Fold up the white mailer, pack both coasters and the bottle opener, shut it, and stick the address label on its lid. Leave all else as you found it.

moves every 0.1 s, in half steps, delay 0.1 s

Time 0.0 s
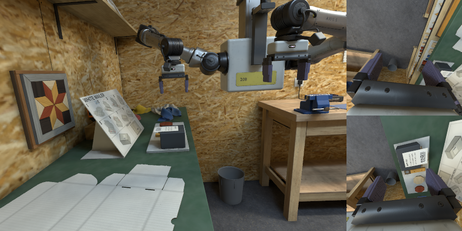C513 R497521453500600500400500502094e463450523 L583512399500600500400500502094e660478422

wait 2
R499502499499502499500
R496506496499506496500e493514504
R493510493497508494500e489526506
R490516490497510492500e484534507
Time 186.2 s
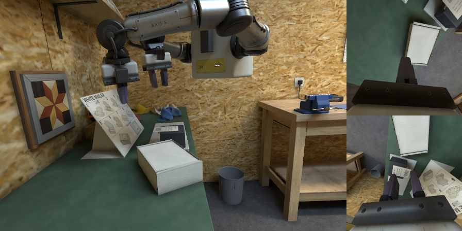C513 R484511426507600504410508458030e457455502 L459518391498598522592493540000e540461395

Re500490497
hold
hold
hold
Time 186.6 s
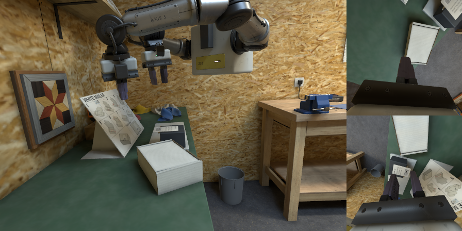C513 R484510426507600504410508458030e457452502 L459517391498598522592493540000e540458395

hold
B497502499
B488509495
B475519491
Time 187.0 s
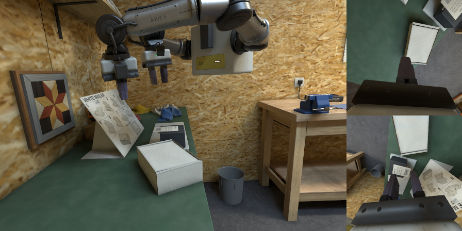C513 R484509426507600504410508458030e457452502 L459516391498598522592493540000e540458395

B465526488
B461529487
B465526487
R497498500500500500500 B474518490
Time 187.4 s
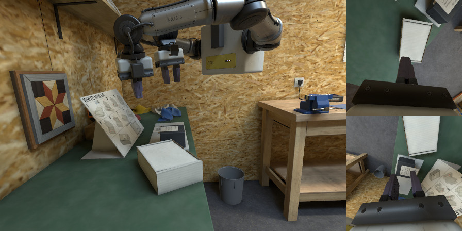C513 R498510429508600503408508461030e473452505 L472517395499598522593493537000e552458396

B488508495
hold
hold
hold
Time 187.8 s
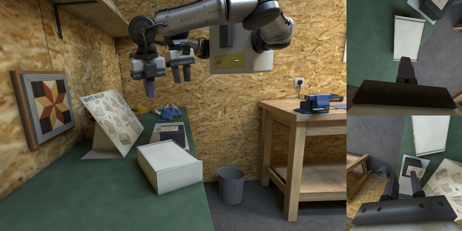C513 R506510430508600503408509463030e481452507 L479517397499598522593493535000e558458396

hold
hold
hold
hold
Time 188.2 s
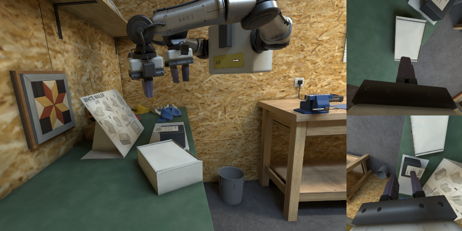C513 R504509430508600503408508463030e481452507 L477516396499598522593493535000e558458396

hold
R490500510490494507500 L504500499501494499500
R480500520479488516500 L506500497503486497500
R472500531467486524500 L508500497501480496500
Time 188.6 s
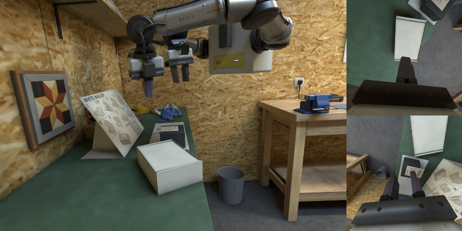C513 R504509430507600503408508462030e479452508 L478516396499598522593493535000e558458396

R470498533462484530500 L513500496503474494500
R469496531459486535500 L516500493504470493500
R470496527458488537500 L517500492504468493500
R470496527458488537500 L516498493504468493500
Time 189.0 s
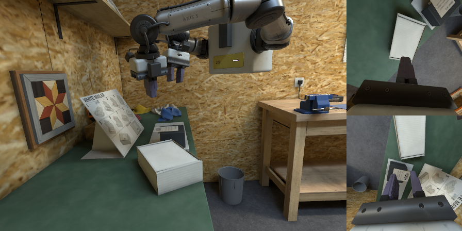C513 R497509437485595474415474454030e471446521 L480517395499597524584488553000e561458394

R472494525458488537500e479486549 L516498493504466493500e516490490
R475494525458490537500 L514500492504466493500e517492492
R475492525458490537500 L516502493504466493500e516496490
R473492527458488537500 L516506493504466493500e518498490
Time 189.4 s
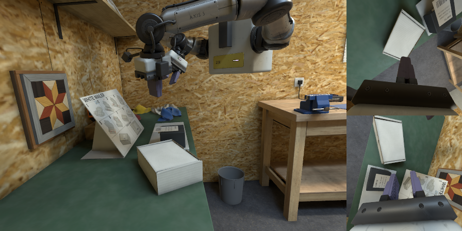C513 R491508443465575444431439461030e466443532 L484516393497596526568482571000e564456392

R475490528458488537500 L517508492504466493500e518496490
R472490534458484537500 L517512492504468493500
R469490542462478535500 L516518493504468493500
R462492555469466531500 L516526493504466493500
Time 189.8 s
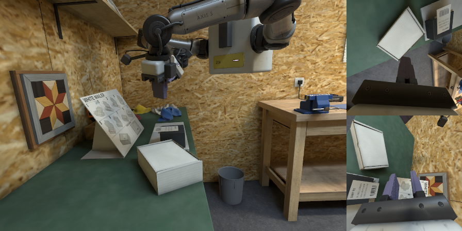C513 R486506449456543421453414479030e460451544 L487518392495596528547477585000e568456390

R458496565477456528500e479534637 L516532493504466493500
R455510574483452528500e489534650 L516538493504468493500
R459530572487452527500 L516544493504468493500
R467566558490462521500 L516548493504466493500
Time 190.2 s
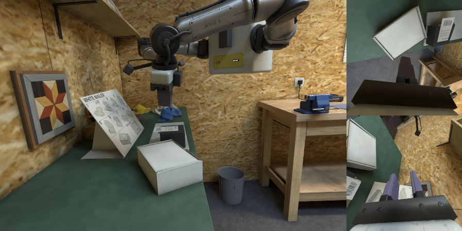C513 R478505463476519405478403486030e455460571 L490525390493595530523472593000e572459388

R475596542490474516500e514614576 L517552492504466493500e507518493
R486612525490484510500e517612540 L517552489504466493500e507516496
R490614516492492508500e517598511 L516550490504466493500
R494614511492494508500e516582493 L514552492504468493500
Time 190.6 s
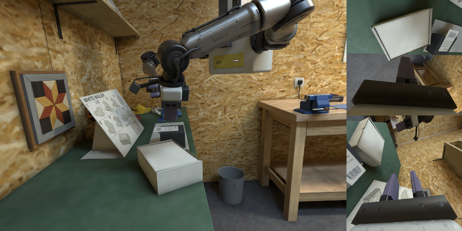C513 R472524472495510401492401490030e458481589 L494536389490595531497469595000e574463387

R496614510492494506500e514570480 L514554492504468493500
R496616510492496506500e514564469 L514550492504468496500
R494612508492496506500 L513544493504472496500
R496592507493496504500 L511534494501478496500
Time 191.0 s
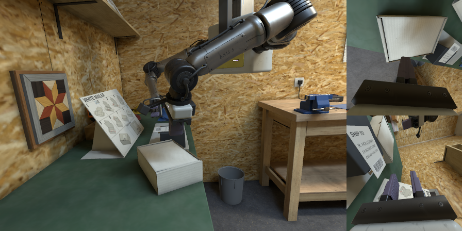C513 R471549475498504400497400496030e461497585 L497547387487594531473466590000e575468386

R497570506496496504500 L507528496501484496500
R499538504 L504514499501492499500
R499512501
hold
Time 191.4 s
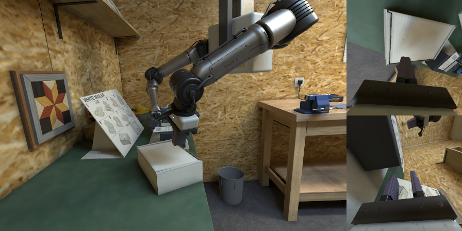C513 R471564476501500400500400500030e464506579 L499553386486594531461466585000e576470386

hold
R500500500 L500500500
R500500497
R499500482
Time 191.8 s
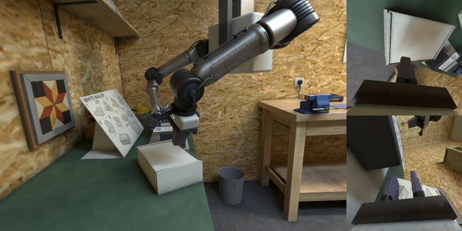C513 R470564476501500400500400500030e464506579 L499553386486594531461466586000e576470386

R497500463
R500500455
R501498456
R500500458
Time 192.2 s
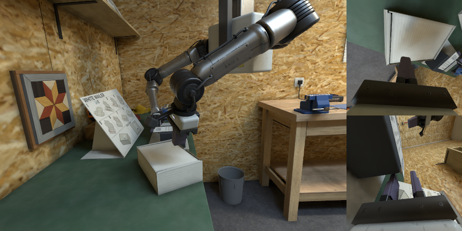C513 R470564469501500400500400500030e464507574 L499553386486594531461466586000e576470386

R500500460
R499500476
hold
R499500501
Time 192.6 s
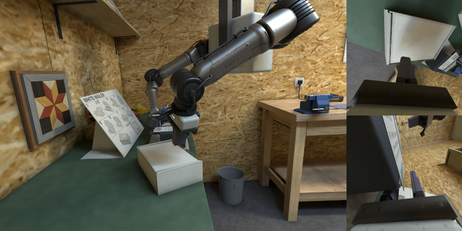C513 R470564462501500400500400500030e464509568 L499553386486594531461466586000e576470386

hold
hold
hold
R501500501500500500470
hold
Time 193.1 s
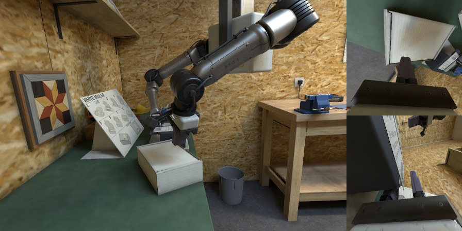C513 R470564462501500400500400500030e464509568 L499553386486594531461466586000e576470386

R500500500
hold
hold
hold
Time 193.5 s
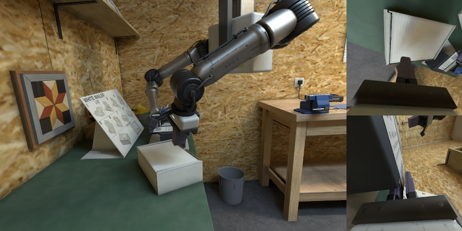C513 R470564462501500400500400500010e464509568 L499553386486594531461466586000e576470386

hold
hold
R500492500
R500478500e492484503
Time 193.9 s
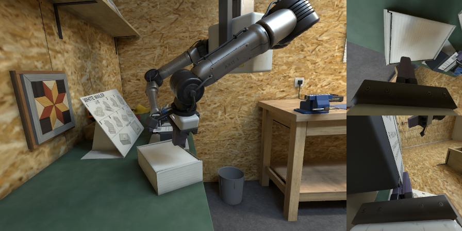C513 R470564462501500400500400500000e464508568 L499553386486594531461466586000e576470386

R506464500
R511458500
R520448497500502500500
R524434490500506500500
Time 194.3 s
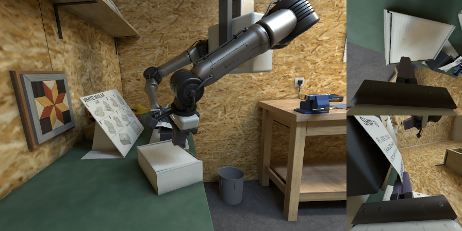C513 R472556462501500400500400500000e463505571 L499553386486594531461466586000e576470386

R523432475501516504500e496490507
R517442455503528508500e497496477
R516456439506536511500e500500443
R516474428508546514500e509508409
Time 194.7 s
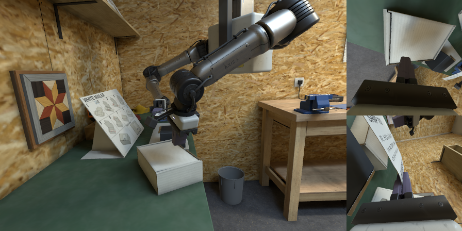C513 R476543455485502401504400498000e462503571 L499553386486594531461466586000e576471386

R517490421510554516500e521520383
R520498418511556514500e538532371
R521502419513558516500e555538368
R523502421511558517500e572540366
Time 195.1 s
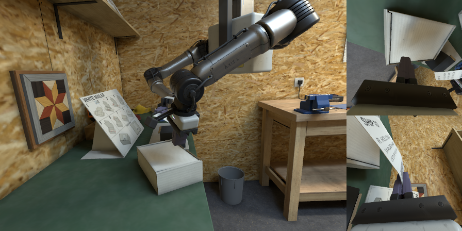C513 R479540440454505411511401489000e466507549 L499553386486594531461466586000e576471386

R523508421510558516500e588538367
R524518422510558516500
R524532428510554516500
R520544443507542513500
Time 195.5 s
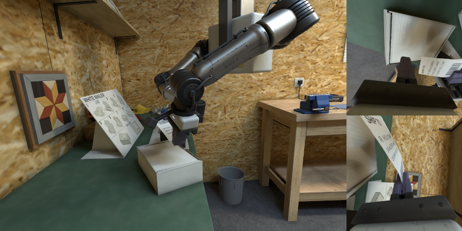C513 R485543421418503442515405473000e484515520 L499553386486594531461466586000e576470386

R514546463504530507500
R507528484
R501510496
hold
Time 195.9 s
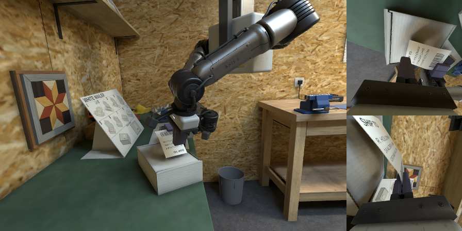C513 R488550415409501458514406468000e504520506 L499553386486594531461466586000e576470386

hold
hold
hold
R499510499
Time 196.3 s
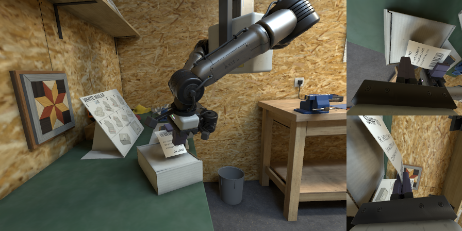C513 R487550415409501458514406468000e504520506 L499553386486594531461466586000e576470386

R500520497 L499502501
R503524497501500501500 L494514514
R503524497 L489526528500498500500
R501524499 L486536534
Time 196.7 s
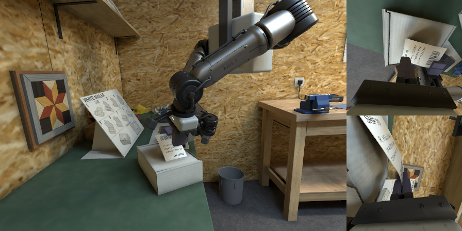C513 R487554414409500458515407467000e507521505 L498555388486594531461466585000e575471386

R500522500 L487540527
R499518501 L493540516
R500518503 L497538506e486522508
R500518503 L499530501e486512508
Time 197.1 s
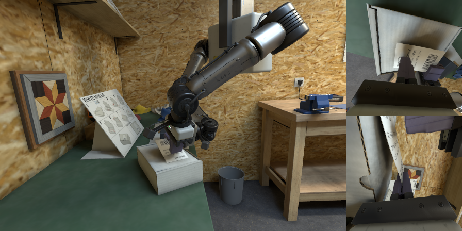C513 R487559414409500458515407467000e510523505 L496563393485594531460466585000e572476388

R500516503 L500524500e492514506
R499510501 L501520499
L501520499
hold
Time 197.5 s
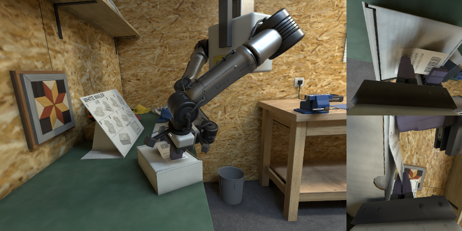C513 R487561414409500458515407467000e512524505 L496568393485594531461466585000e570479389

L501512499
R499500501500500500500
hold
R499500501500500500515
R499498501
R499494501
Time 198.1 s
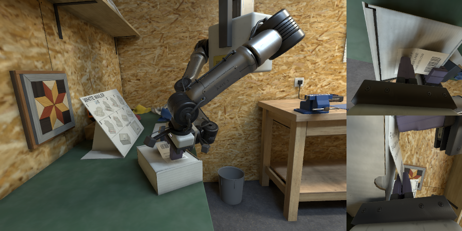C513 R487561414409500458515407468000e512524504 L496568393485594531461465585000e570480389

R499492501
R499494501
hold
R504498501
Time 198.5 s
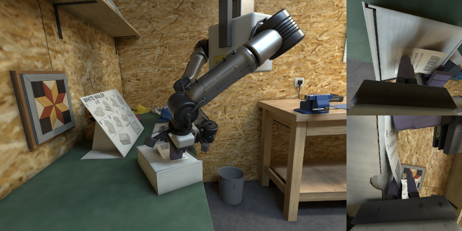C513 R487560415409500458515407467015e511524505 L496568393485594531461465585000e570480389

R520498508
R535500518
R547500521e497508508
R547500524e496506507 L501508501
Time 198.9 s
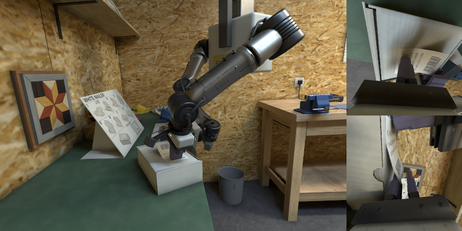C513 R490560416409500458515407468015e511525506 L496568393485594531461465585000e570480389

R537492528 L500494506496500496500
R527484533 L496478513487500493500
R523478534 L487480527475500486500e470466513
R520478534 L480492537463500483500e455480523
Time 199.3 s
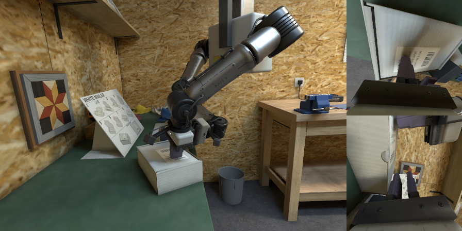C513 R499559421409500458515407467015e508526509 L496567393487595529460468586000e569477389

R518482530 L482508538463500483500e455492528
R514486525 L486518531469500486500e458508528
R508490511 L493524516483500492500e476522518
L499528504494500497500e496532507
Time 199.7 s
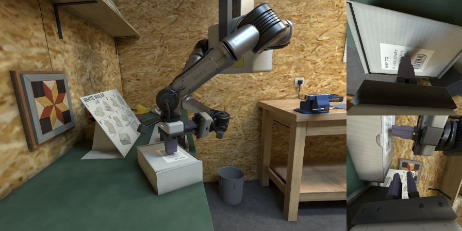C513 R503555428409500458515407467015e503526512 L492566401498600505458494591000e560475395

L501518499e501522501
L504514501e503512500
L503496503
R501500501 L500480511
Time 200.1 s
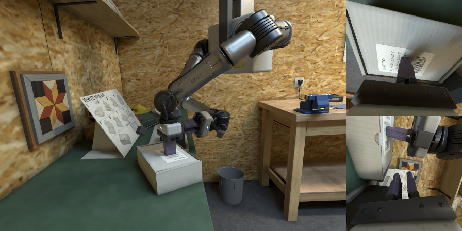C513 R504554429409500458515407468015e503526512 L491568402499600500458500591000e560478395

L490476527
L480488540
L480506540
L486518531
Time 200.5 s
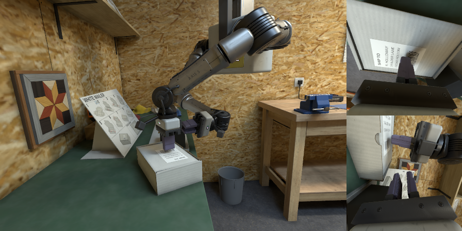C513 R504554429409500458515407468015e503526512 L490565405500600500458500591000e558476396

L494524514
L499524504
L500516500
hold
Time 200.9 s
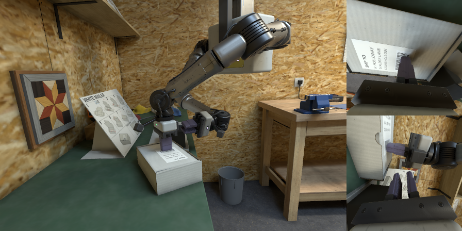C513 R504554429409500458515407468015e503526512 L487568411500600500458500591000e555479399

hold
hold
R507486507500500500535 L500488497501500499540e497488500
R513474513e493502510 L497458494501500499540
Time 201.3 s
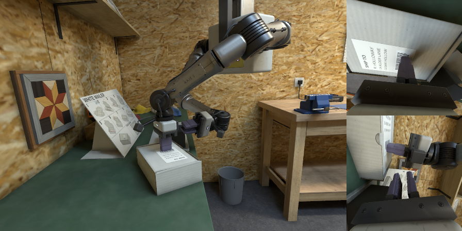C513 R504554429409500458515407468015e503526512 L487568411499600500458500591000e555479399

R514468514e494512517 L490422490500500500540
R513470513e499518518 L492410489499500499540
R513470513e503518520 L492414492499500499540
R513472513e506516517 L492432494501500499540
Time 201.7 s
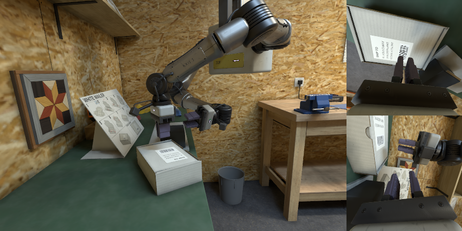C513 R507547432409500458515407467030e502528515 L485552409500600499458501591014e557470397

R508482508e504510510 L496462496
hold
L500498500
hold
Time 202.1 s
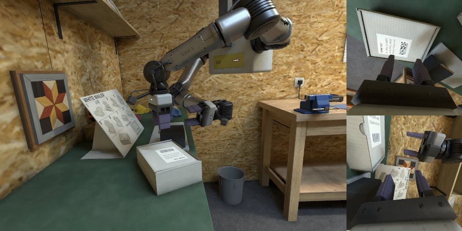C513 R508544433409500458515407467050e502530518 L485545408500600500458500591049e558464396

L500500500
hold
hold
hold
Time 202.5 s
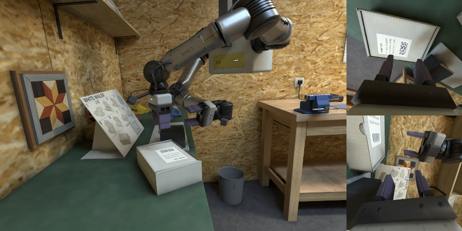C513 R508544433409500458515407468050e502530518 L485545408500600500458500591049e558464396

hold
hold
hold
hold
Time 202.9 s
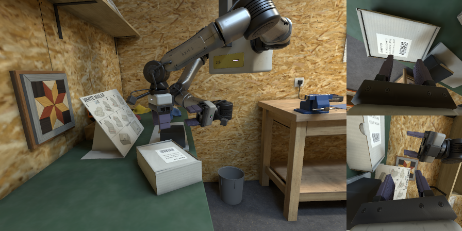C513 R508544433409500458515407468050e502530518 L485545408500600500458500591049e558464396

done
